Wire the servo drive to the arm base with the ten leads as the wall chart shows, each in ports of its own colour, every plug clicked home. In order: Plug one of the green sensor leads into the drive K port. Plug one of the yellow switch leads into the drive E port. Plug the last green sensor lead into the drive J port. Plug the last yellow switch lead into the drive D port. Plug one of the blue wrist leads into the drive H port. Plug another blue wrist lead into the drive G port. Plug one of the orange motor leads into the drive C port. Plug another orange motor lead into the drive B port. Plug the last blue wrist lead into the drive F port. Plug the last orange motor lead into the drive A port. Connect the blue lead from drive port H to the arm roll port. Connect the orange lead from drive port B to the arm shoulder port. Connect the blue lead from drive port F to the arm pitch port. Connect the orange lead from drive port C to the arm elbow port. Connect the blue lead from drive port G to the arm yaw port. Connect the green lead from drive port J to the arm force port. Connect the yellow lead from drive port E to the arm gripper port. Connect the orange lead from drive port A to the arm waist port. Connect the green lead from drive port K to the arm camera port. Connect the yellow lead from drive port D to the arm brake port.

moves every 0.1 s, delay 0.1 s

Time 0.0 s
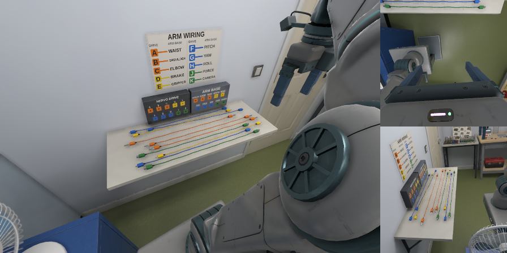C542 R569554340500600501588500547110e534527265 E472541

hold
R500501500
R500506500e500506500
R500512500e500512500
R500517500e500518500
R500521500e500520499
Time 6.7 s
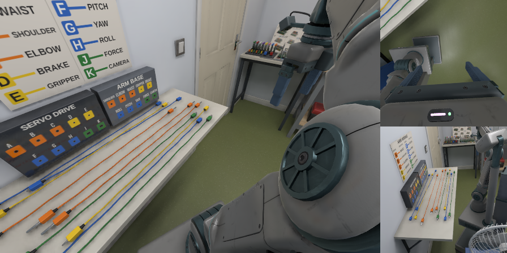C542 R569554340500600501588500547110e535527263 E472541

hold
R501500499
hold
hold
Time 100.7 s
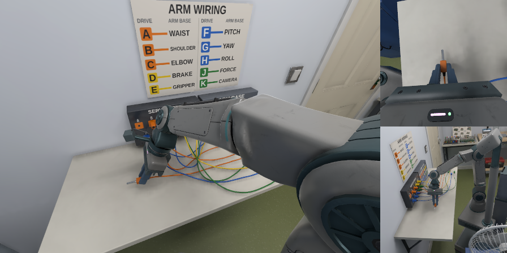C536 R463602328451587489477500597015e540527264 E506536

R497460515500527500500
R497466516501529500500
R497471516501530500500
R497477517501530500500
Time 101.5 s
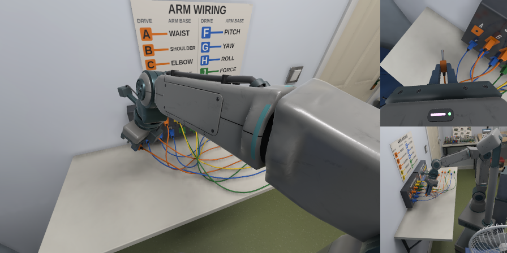C536 R461581340457587526552500585015e541527256 E506536

R498504516501530500500
R498508519500530500500
R497509521501529500500
R494509527501525500500
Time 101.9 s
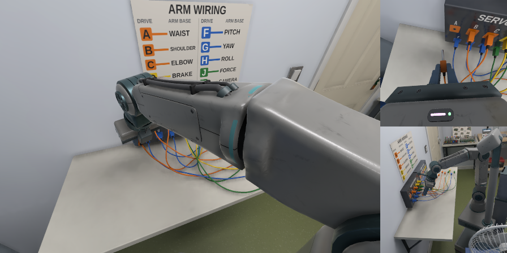C536 R460584348475587543585499552015e538527262 E506536

R492508529501520501500
R492506525500512501500
R494503518
R496501511
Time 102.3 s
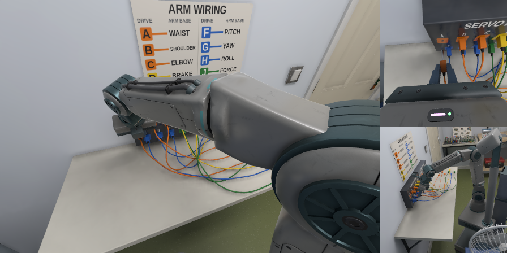C536 R457587358483586547594500535015e535528274 E506536

R498501507500500500500
hold
R500500501
hold
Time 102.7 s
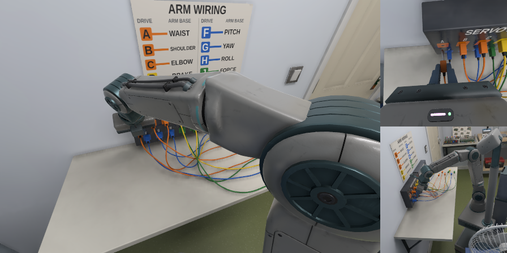C536 R456587360483586547594500535015e534528276 E506536

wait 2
R501500501
R501501503499501501500
R500501505
R499500505
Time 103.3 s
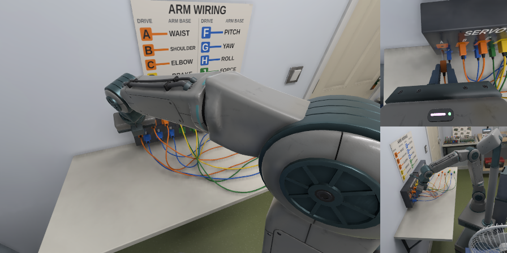C536 R457587362482587547594501534015e534528277 E506536

R498500505
R498500507
R497500510
R495499513
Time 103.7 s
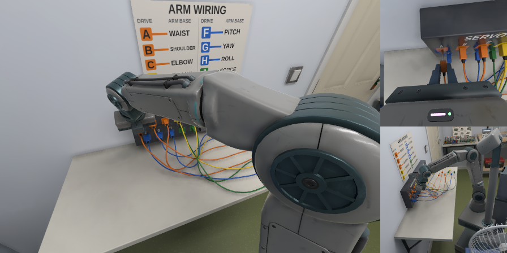C536 R456587364483587547594501534015e534529279 E506536

R495500515
R494500516
R494500517
R493500519501500501500
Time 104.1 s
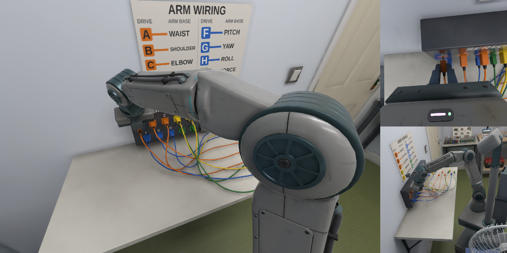C536 R454587369484588545594500534015e531531288 E506536

hold
R495500512
R497499510
hold
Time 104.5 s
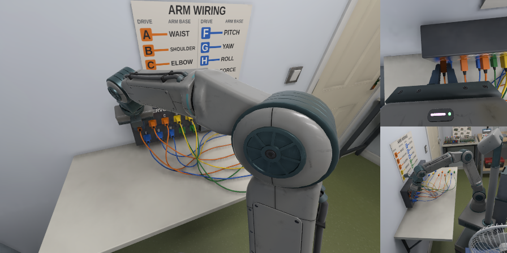C536 R453587371484588545594500534015e530532290 E506536

R497500509503500502508
R499500504
R502501497501500501510
R503501495
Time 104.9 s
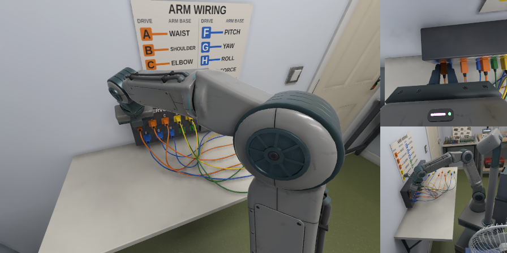C536 R453587371482587546594501534026e531531288 E506536

R501498495
R502489494
R508480492
R524474496
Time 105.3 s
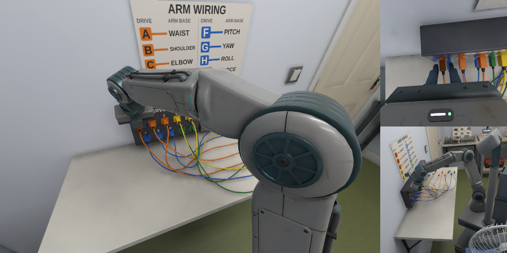C536 R455583369482587546594501534026e533530284 E506536

R540474503500501500503
R553477511500502500500
R557481515500503499500
R560485518500503499500
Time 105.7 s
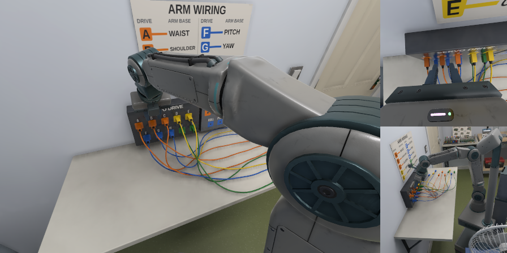C536 R475574372484587547595501531029e538528274 E506536

R560488520500503500503
R561491520500503500500
R560495520500503500500
R560500520500503500500
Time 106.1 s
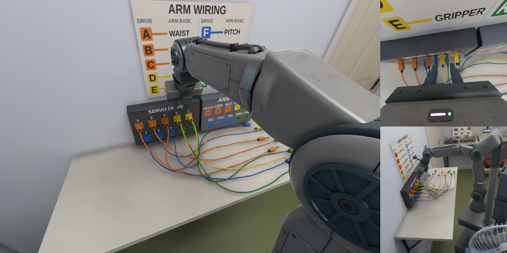C536 R500570380485587548596501528032e540527270 E506536

R560504521500503500503
R560509521
R559514520500502499500
R558519520500503500500
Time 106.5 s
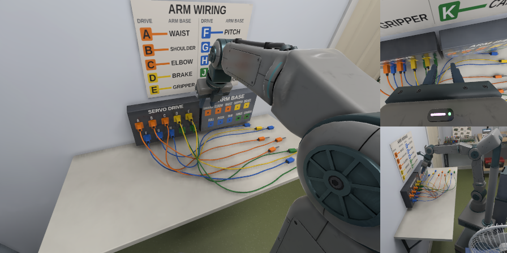C536 R522572388487587548597501525035e542527272 E506536

R556522519501503500503
R555526519501503500500
R554528518
R553531518500502500500
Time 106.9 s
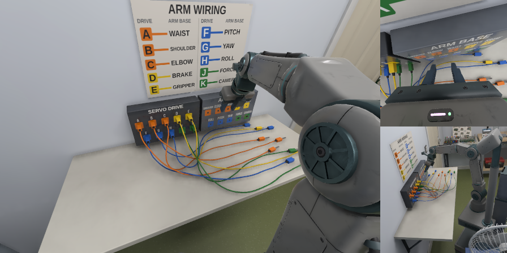C536 R545582396489586549598500521038e546528278 E506536

R552532519500503500500
R550533519
R548533520500502499503
R543532520501502500500
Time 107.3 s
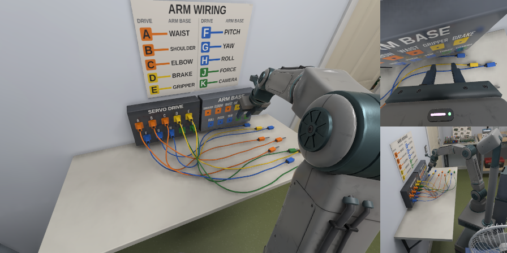C536 R567596404490586549598500519039e553531288 E506536

R534529519501502500500
R520522516
R508515512
R501509508
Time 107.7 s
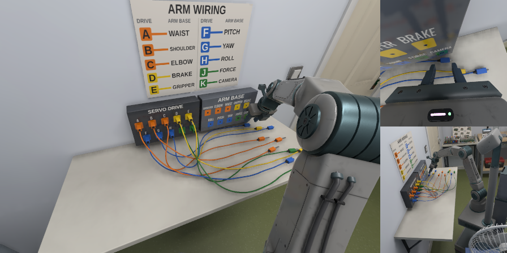C536 R579607411492586550599500517041e561536299 E506536

R500505505
hold
R499501501
hold
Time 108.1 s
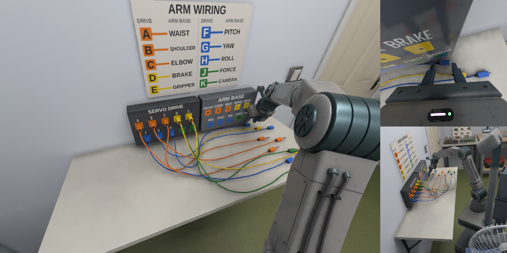C536 R579609413492586550599500517041e561537301 E506536

R500500500
hold
hold
R501503503499502500500
R501507506499503500500
